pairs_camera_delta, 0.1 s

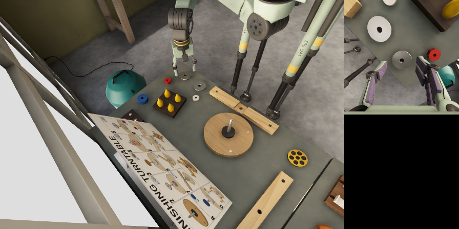R 60 -213 856, 14 52 84, -99 15 6, 71. Base. Camera 661, -14 -53 -84

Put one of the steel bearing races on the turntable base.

position x=+1 y=+9 z=+15 | base forward=+0 left=+0 turn_left=+0.0
